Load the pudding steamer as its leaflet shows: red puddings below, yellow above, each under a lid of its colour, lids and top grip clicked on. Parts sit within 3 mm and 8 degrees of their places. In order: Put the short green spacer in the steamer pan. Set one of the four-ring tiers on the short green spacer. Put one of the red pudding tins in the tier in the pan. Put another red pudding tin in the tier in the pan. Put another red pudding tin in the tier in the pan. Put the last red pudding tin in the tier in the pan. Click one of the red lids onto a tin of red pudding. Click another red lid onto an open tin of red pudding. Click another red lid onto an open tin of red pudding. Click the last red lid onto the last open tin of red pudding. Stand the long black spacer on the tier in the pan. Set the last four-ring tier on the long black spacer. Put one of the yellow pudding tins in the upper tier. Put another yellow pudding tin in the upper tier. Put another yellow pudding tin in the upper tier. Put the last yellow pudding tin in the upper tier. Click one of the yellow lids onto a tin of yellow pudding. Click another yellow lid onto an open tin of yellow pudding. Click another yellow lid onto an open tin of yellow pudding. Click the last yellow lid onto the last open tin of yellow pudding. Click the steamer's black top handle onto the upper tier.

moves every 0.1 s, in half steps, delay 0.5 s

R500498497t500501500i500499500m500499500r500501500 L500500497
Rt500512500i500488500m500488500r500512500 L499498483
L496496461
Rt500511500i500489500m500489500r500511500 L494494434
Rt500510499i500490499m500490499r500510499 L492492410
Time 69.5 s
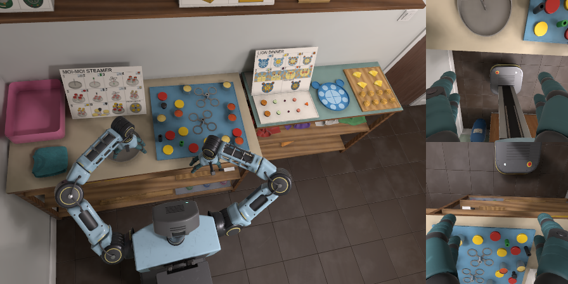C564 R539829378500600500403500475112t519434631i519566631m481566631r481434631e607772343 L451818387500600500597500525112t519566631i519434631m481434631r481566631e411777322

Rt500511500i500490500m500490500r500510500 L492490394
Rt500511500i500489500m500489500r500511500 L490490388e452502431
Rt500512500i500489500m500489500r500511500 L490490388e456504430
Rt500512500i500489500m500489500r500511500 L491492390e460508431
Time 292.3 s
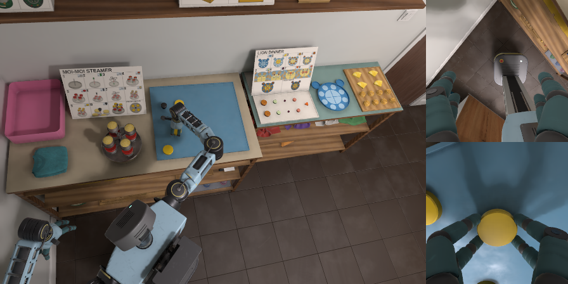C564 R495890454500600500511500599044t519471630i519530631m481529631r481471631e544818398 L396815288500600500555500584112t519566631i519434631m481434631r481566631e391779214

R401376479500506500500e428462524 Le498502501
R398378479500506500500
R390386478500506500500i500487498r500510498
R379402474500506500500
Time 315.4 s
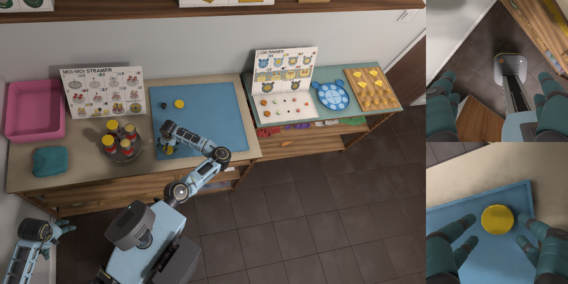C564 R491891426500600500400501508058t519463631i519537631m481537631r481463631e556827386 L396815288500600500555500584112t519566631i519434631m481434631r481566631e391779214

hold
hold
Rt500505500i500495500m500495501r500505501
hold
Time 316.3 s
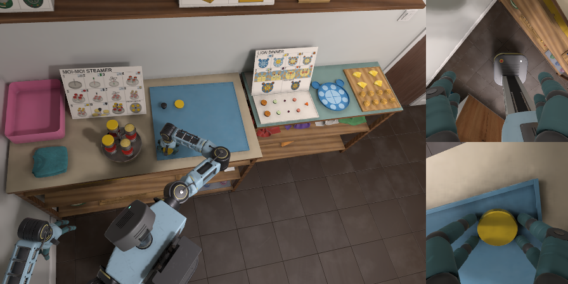C564 R491896426500600500400500508053t519466631i519535631m481534631r481466631e556827387 L396815288500600500555500584112t519566631i519434631m481434631r481566631e391779214

R471464496500488500500t500520494i500468489m500469489r500529490
R445436494500478500500t500513497i500479494m500480494r500519495
R419412490500468500500t499506500i500489498m500490498r500509498
R406394488500464500500t499504500i500491499m500492499r500507499
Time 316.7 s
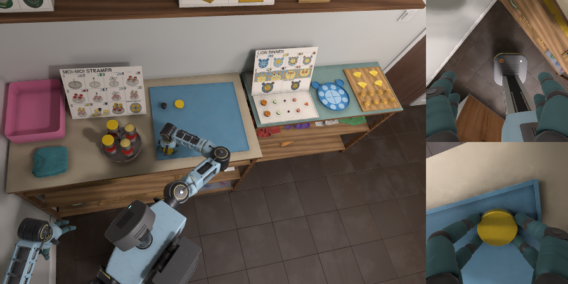C564 R491896426500600500400500508044t519470630i519531631m481530631r481472630e556827387 L396815288500600500555500584112t519566631i519434631m481434631r481566631e391779214

R403382487500462500500i500492499m500494499r500506499
R406376488500462500500r500507499
R409374488500464500500i500490498m500492498r500508498
R406376488500464500500t500507499m500491498r500509498
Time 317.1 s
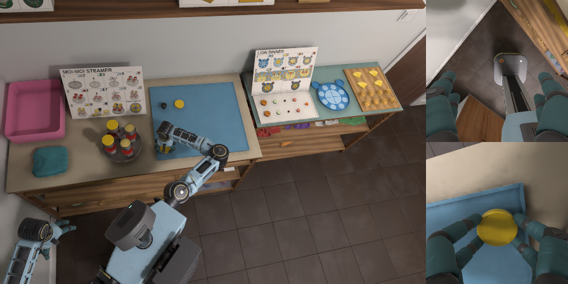C564 R484887425500600500400500497043t519471630i519530631m481529631r481472631e552824391 L396815288500600500555500584112t519566631i519434631m481434631r481566631e391779214

R400382487500462500500e407430536
R392392486500458500500i500489498e398420528
R382402487500454500500e386420520
R383418486501454502500e388432510
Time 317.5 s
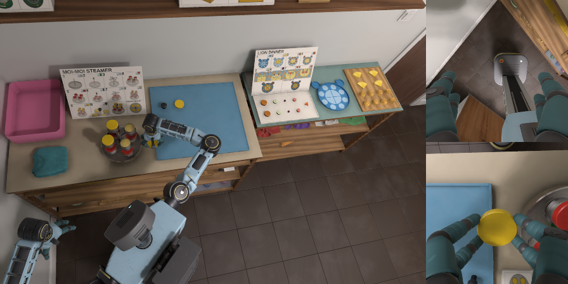C564 R467867423500600500403500475044t519470631i519531631m481529631r481471631e540817400 L396815288500600500555500584112t519566631i519434631m481434631r481566631e391779214

R396434485500460503500t499506499i500490498r500508498
R427454488500470503500
R462474493
hold
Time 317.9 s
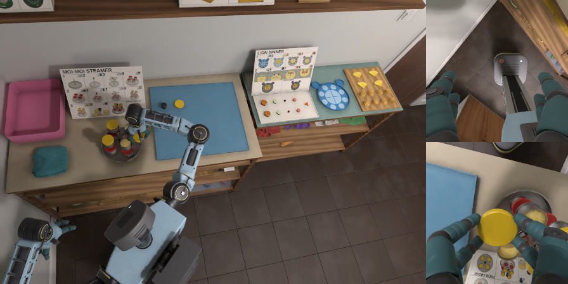C564 R449848422501600500412501452044t519470631i519531631m481529631r481472631e522804406 L396815288500600500555500584112t519566631i519434631m481434631r481566631e391779214

hold
hold
hold
R508532491t500511498i500482496m500484496r500516496
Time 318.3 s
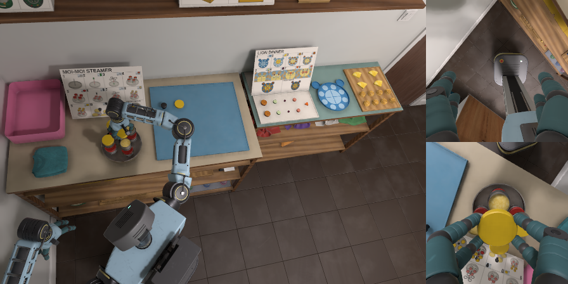C564 R434839420501600500424500435044t519470631i519531631m481529631r481472630e508797406 L396815288500600500555500584112t519566631i519434631m481434631r481566631e391779214

R516562481t500518496i500473492m500474492r500525492
R522574479t500518495i500472491m500474491
R517562483t499517495i500473491m500475492
R511554491t499515496i501475492m501477493r501522493
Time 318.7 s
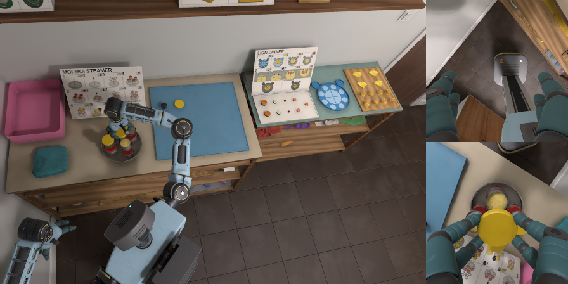C564 R434838420500600500424500435044t519470631i519531631m481529631r481472630e508796406 L396815288500600500555500584112t519566631i519434631m481434631r481566631e391779214

R505552493t499513497i501477493m501479494r501520494
R502544496i501478494m501480494
R502534496t499512497i501479494r501519494e500502500
R502518499i501479494m501481495r501519495
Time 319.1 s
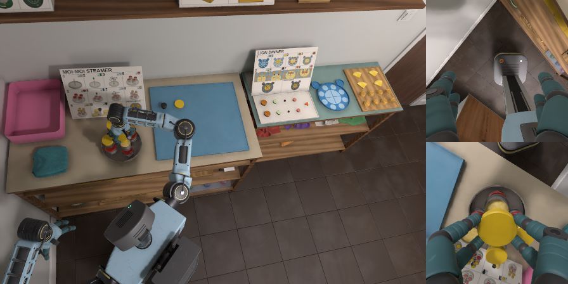C564 R436849417500600500424500435042t519472630i519530631m481528631r481473630e512801407 L396815288500600500555500584112t519566631i519434631m481434631r481566631e391779214

R502508499i501479494m501481495r501519495
Rt499513497i501479494m501480494r501519494
Ri501478494m501480494r501520494
hold
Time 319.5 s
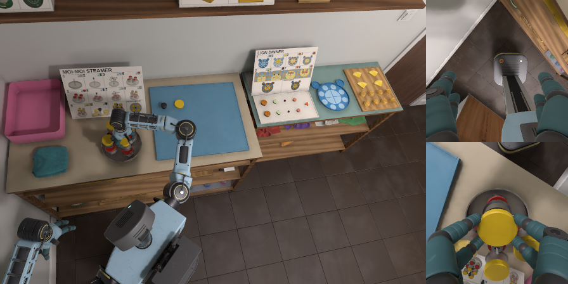C564 R437857416500600500424500435042t519471631i519530631m481529631r481472630e513803407 L396815288500600500555500584112t519566631i519434631m481434631r481566631e391779214

hold
R502500499
R502504499
R502508499
R502512499
R502514496
R503516497
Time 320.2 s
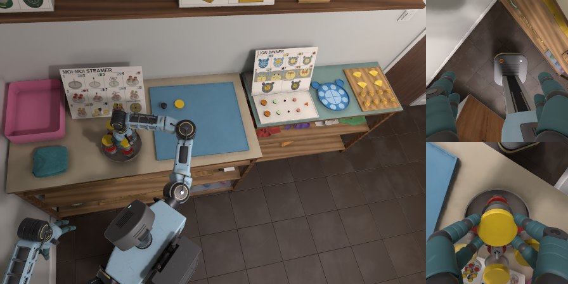C564 R437859416500600500424500435043t519471631i519530631m481529631r481472630e513803407 L396815288500600500555500584112t519566631i519434631m481434631r481566631e391779214

R502516499
R502516499
R502516499
Rt499514497i501478494m501479494r501521494
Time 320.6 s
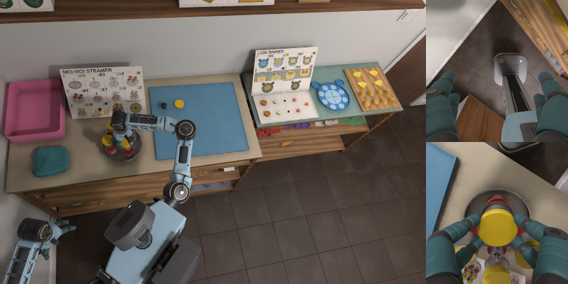C564 R437860416500600500424500435043t519471631i519530631m481529631r481472630e513803407 L396815288500600500555500584112t519566631i519434631m481434631r481566631e391779214

hold
hold
hold
hold
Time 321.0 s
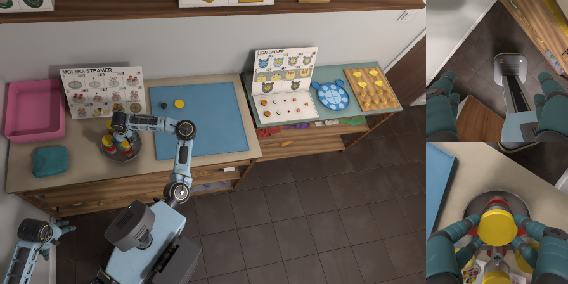C564 R437862416500600500424500435042t519471630i519530631m481528631r481472630e513804407 L396815288500600500555500584112t519566631i519434631m481434631r481566631e391779214

hold
R501512502
R501518502
R501522502
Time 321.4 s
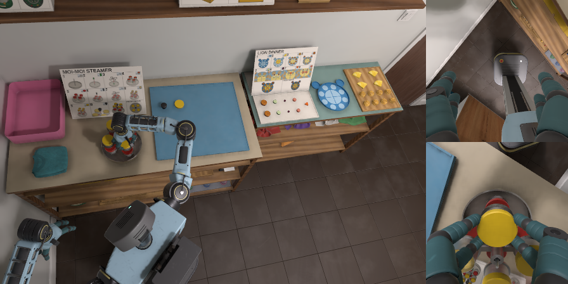C564 R437863416500600500424500435043t519471631i519530631m481528631r481472630e513804407 L396815288500600500555500584112t519566631i519434631m481434631r481566631e391779214

R501524502
R501524502
hold
R501512502
R501504502t500515496i500477493
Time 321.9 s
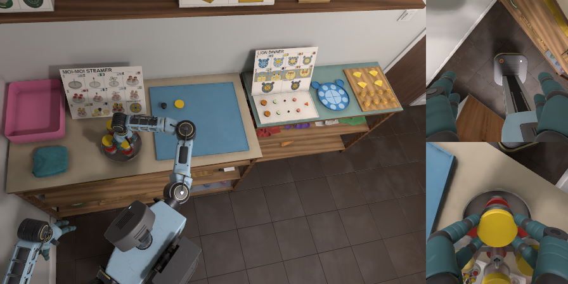C564 R437863416499600501424500435043t519471630i519530631m481528630r481472630e513804407 L396815288500600500555500584112t519566631i519434631m481434631r481566631e391779214

R501500502m500478493
R501496502
R501494502
R502492499
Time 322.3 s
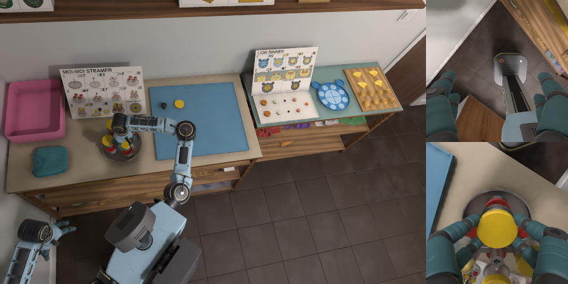C564 R437863416499600501424500435042t519471630i519530631m481528630r481472630e513805407 L396815288500600500555500584112t519566631i519434631m481434631r481566631e391779214

R502494499
hold
hold
hold
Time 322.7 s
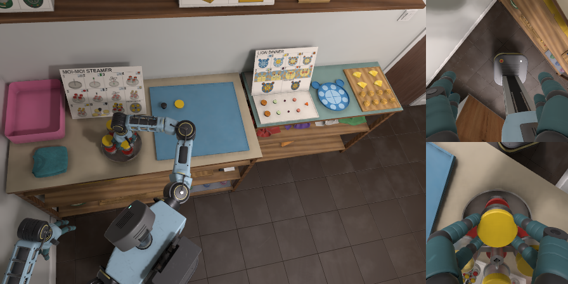C564 R437863416500600500424500435042t519471630i519530631m481528630r481472630e513804407 L396815288500600500555500584112t519566631i519434631m481434631r481566631e391779214

Rt499511498i500483496m500484496r500517496
Rt500504499i500494499m500494499r500506499
Rt500499500i500501500m500501500r500499500
Rt500497500i500503500m500503500r500497500
Rt500495500i500505500m500505500r500495500
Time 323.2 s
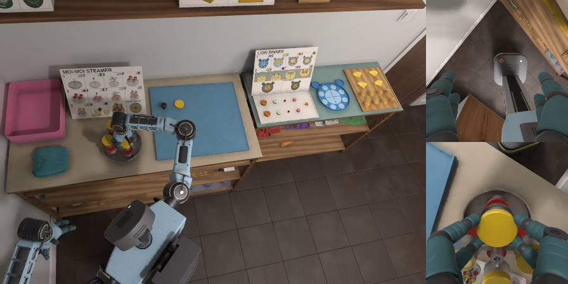C564 R437862416500600500424500435042t519471630i519530631m481528630r481472631e513804407 L396815288500600500555500584112t519566631i519434631m481434631r481566631e391779214

Rt499493500i500506500m500507500r500492500
Ri500506500m500507500
Rt499497500i500503500m500504500
R502494499i500501500r500498500
R505466503500502500500
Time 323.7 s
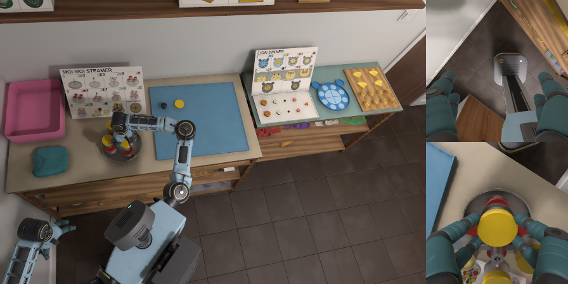C564 R437862416500600500424500435048t520469630i519532631m481531631r481470631e513804407 L396815288500600500555500584112t519566631i519434631m481434631r481566631e391779214

R513438515500506500500
R538434552500518500500
R563448588500530500500e535496494
R586472618500540500500
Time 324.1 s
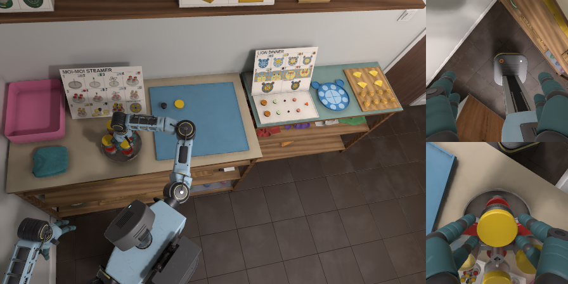C564 R437862416500600500424500435059t519463630i519538631m481537631r481463631e513804407 L396815288500600500555500584112t519566631i519434631m481434631r481566631e391779214

R594496627502544499500
R590536623502542499500
R582572609502538499500
R572604598502534499500
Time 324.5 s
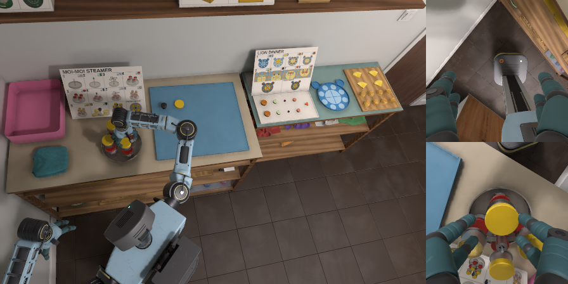C564 R440853421500600500420500440059t518463630i519538631m481537631r481463631e516803407 L396815288500600500555500584112t519566631i519434631m481434631r481566631e391779214

R566616588503530497500
R558610574503526497500
R546590558504520499500
R530556535
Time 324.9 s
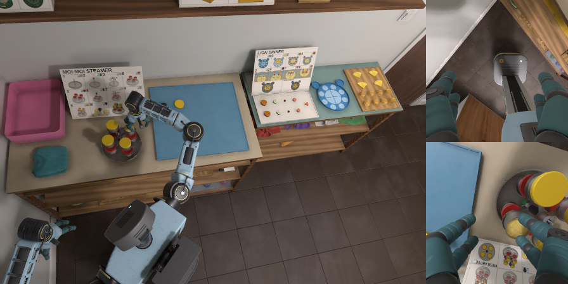C564 R455854443499600499408499461059t518463630i519538631m481537631r481463631e522807406 L396815288500600500555500584112t519566631i519434631m481434631r481566631e391779214

R516526516503506500500
R504506502
hold
hold
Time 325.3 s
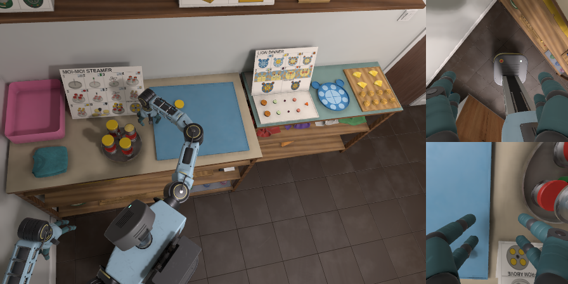C564 R465873458500600499402500478059t518463630i519538631m481537631r481463631e521811407 L396815288500600500555500584112t519566631i519434631m481434631r481566631e391779214

hold
hold
hold
hold
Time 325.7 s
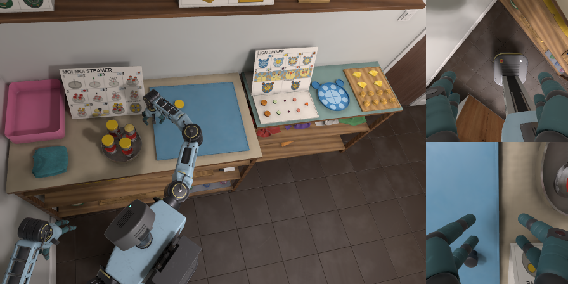C564 R468878461500600499402500482059t518463630i519538631m481537631r481463631e521812407 L396815288500600500555500584112t519566631i519434631m481434631r481566631e391779214

R499498496
hold
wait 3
B499494500
B498483500
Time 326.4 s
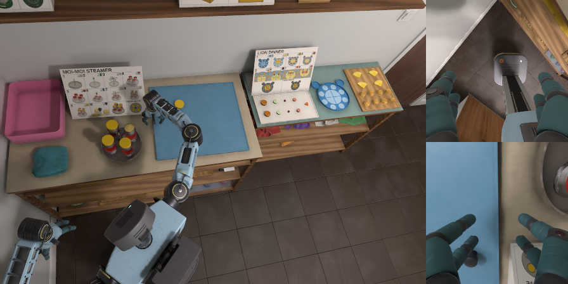C564 R468878461500600500402500482059t518463630i519538631m481537631r481463631e521812407 L396815288500600500555500584112t519566631i519434631m481434631r481566631e391779214

B497470500
B496460501
B495451501
B494445500
B493441500
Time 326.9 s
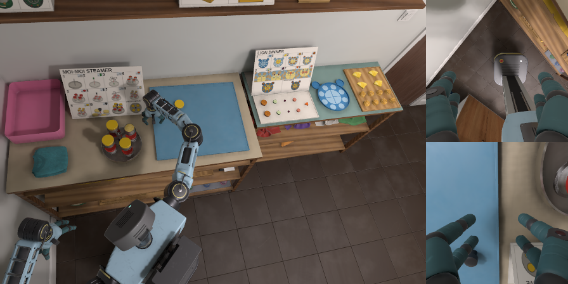C564 R469878462501600500402501482059t518463630i519538631m481537631r481463631e523812409 L397816289501600500555499584112t519566631i519434631m481434631r481566631e393779216

R502498499 B493441501
B494443501
B495448500
B495456500
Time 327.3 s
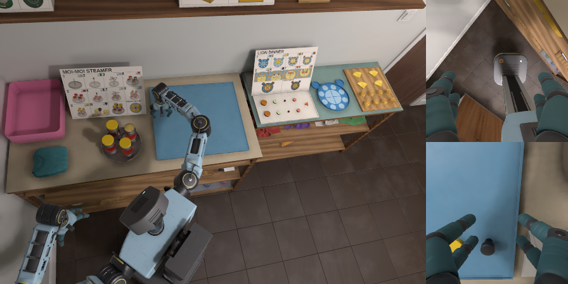C564 R482878478500600500402500482059t518463630i519538631m481537631r481463631e535812424 L410815305500600500555500584112t519566631i519434631m481434631r481566631e405779231

B496466500
B498477500
B499489500
hold
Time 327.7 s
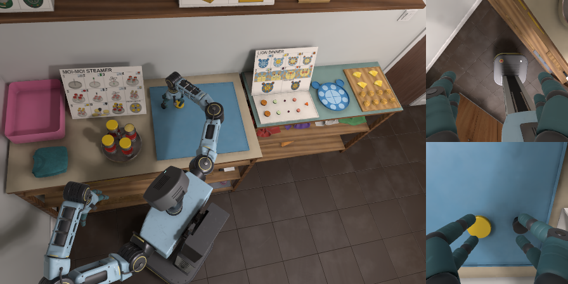C564 R497879497500600500402500482059t518463630i519538631m481537631r481463631e550812443 L426815324500600500554500584112t519566631i519434631m481434631r481566631e420779250

hold
hold
hold
hold
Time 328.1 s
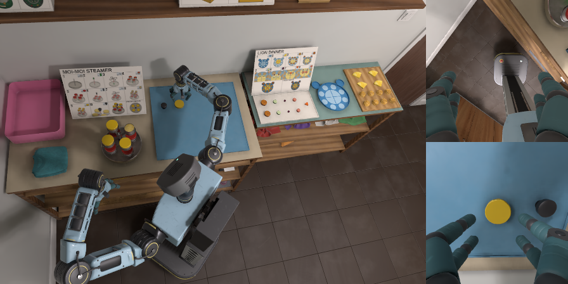C564 R503878505500600500402500482059t518463630i519538631m481537631r481463631e557812451 L433815332500600500554500584112t519566631i519434631m481434631r481566631e427780257

hold
hold
hold
R498524494
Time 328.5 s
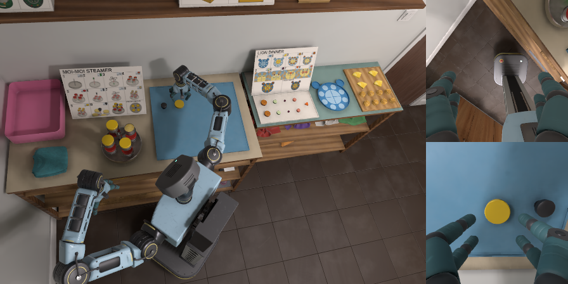C564 R503878505500600500402500482059t518463630i519538631m481537631r481463631e556812451 L432815332500600500554500584112t519566631i519434631m481434631r481566631e427779258

R496550493
R496570493
R498568494
R500558497
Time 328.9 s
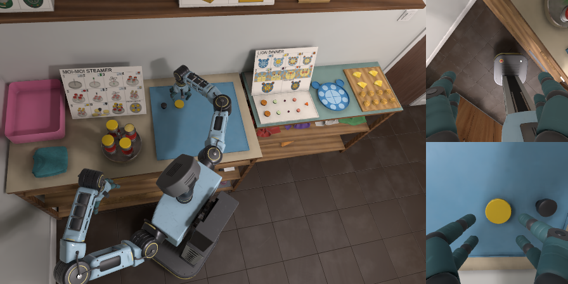C564 R503878505500600500402500482059t518463630i519538631m481537631r481463631e556812451 L432815332500600500554500584112t519566631i519434631m481434631r481566631e427779258

R502544499
R500532497
R502522496
hold
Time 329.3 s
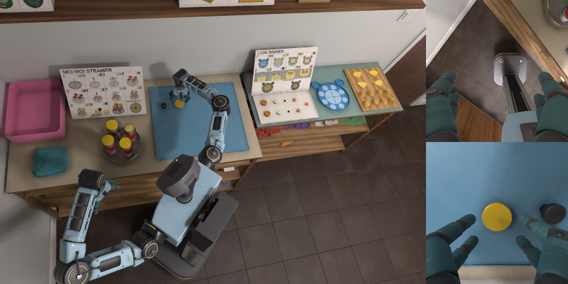C564 R502888504500600500402500482059t518463630i519538631m481537631r481463631e554815451 L432815332500600500554500584112t519566631i519434631m481434631r481566631e427779258

hold
hold
hold
Rt500505500i500495500m500495500r500505500
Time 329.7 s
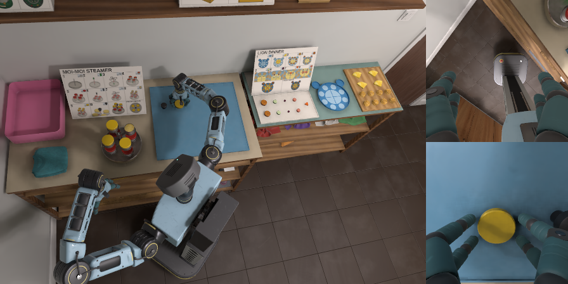C564 R502895504500600500402500482059t518463630i519538631m481537631r481463631e553817452 L432815332500600500554500584112t519566631i519434631m481434631r481566631e427779258

hold
Rt500505500i500495500m500495500r500505500
Rt500505500i500495500m500495500r500505500
Rt500503500i500494500m500495500r500505500
Rt500513498i500480496m500480496r500520496
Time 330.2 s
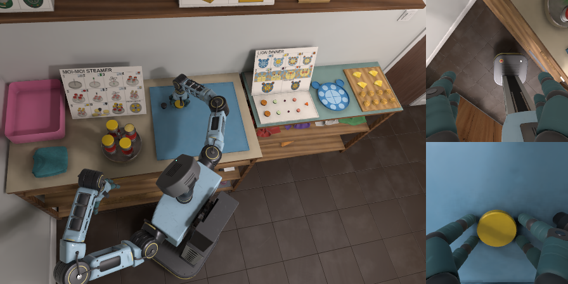C564 R502896504500600500402500482057t518463630i519537631m481536631r481463631e553817452 L432815332500600500554500584112t519566631i519434631m481434631r481566631e427779258

Rt500521494i500468489m500468489r500532489
Rt500521494m500468489r500532489
R495482494t500515496i500477492m500476492r500524492
R488452486500498500500t500509498i500483495m500482495r500517495
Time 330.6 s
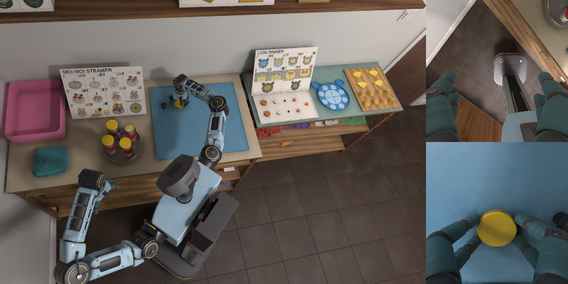C564 R502896504500600500402500482046t518469631i519531631m481531631r481469631e553817452 L432815332500600500554500584112t519566631i519434631m481434631r481566631e427779258

R467426467500492500500t499506499i500488497m500487497r500512497
R438414439500486500500t499504500i500491498m500491498r500509498e503474497
R411428416500480500500t499503500i500493499m500493499r500508499e483470501
R391456398500476500500i500494499r500508499
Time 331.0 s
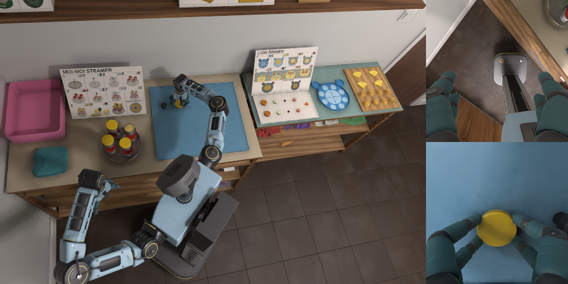C564 R502895504500600500402500482040t519472630i519528631m481529631r481471631e553817452 L432815332500600500554500584112t519566631i519434631m481434631r481566631e427779258

R382480391500474500500m500493499
R381494386499472498500
R382484388497472500500
R387464391498474501500e418478499
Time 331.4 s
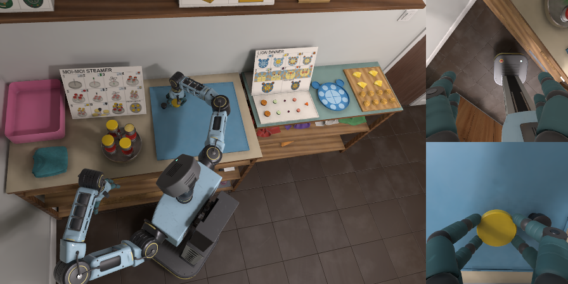C564 R494883496500600500403500475042t519470631i519529631m481529631r481470631e554813451 L432815332500600500554500584112t519566631i519434631m481434631r481566631e427779258

R395434400498476501500e425468492
R404408408500478503500e427458488
R412390414498480501500
R416384419500480500500
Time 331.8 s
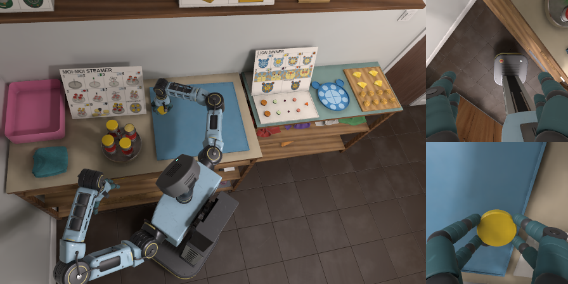C564 R473880478501600500408501460043t519470631i519529631m481530631r481470631e544810452 L432815332500600500554500584112t519566631i519434631m481434631r481566631e427779258

R417382421500482500500
R416382419500480500500
R423392424498482501500e419454456
R433408436498484501500
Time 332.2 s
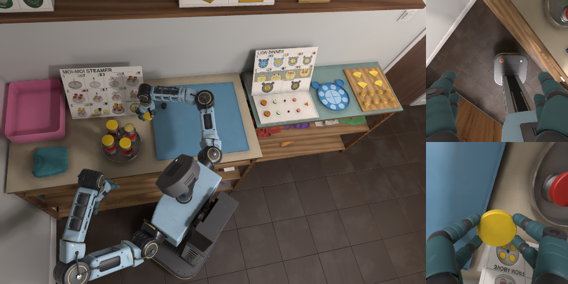C564 R456867461500600500414500448043t519470631i519529631m481530631r481470631e531804451 L432815332500600500554500584112t519566631i519434631m481434631r481566631e427779258

R454434455
R477464475500494500500
R494486490
hold
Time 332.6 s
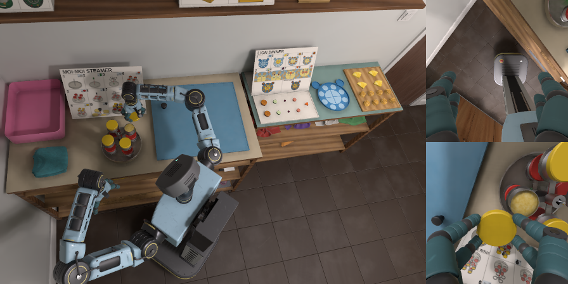C564 R441847448501600500421501439043t519470631i519529631m481530631r481470631e518796445 L432815332500600500554500584112t519566631i519434631m481434631r481566631e427779258

hold
hold
hold
hold
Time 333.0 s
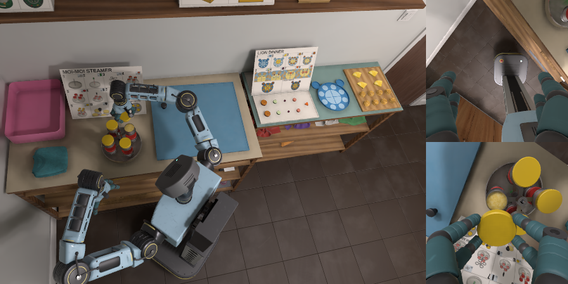C564 R435838442501600500424501435043t519470631i519529631m481530631r481470631e511792440 L432815331500600500554500584112t519566631i519434631m481434631r481566631e427779258

R503500500
hold
hold
R503498500
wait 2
R512530487t500510498i500486497m500485496r500516496
R520560478t500516496i500477493m500476493r500525492
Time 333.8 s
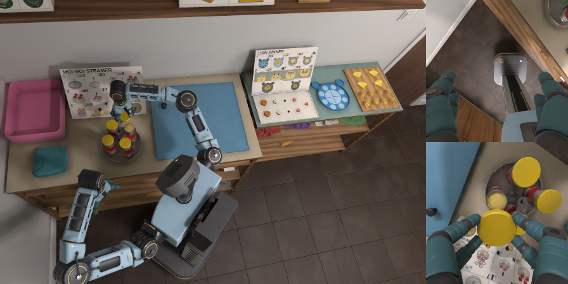C564 R435839442501600500424500435043t519470631i519529631m481530631r481470631e511793440 L432815332500600500554500584112t519566631i519434631m481434631r481566631e427779258

R523572475t500516495i500476492m500475492r500526491
R520560480t499515496r500524492
R514552488t499513497i501478493m501477493r501522493
R508552494t499512497i501479494m501478494r501521494e502514506
R503546497i501479494m501479494
R502536499t499511497i501480494m501479494r501520494
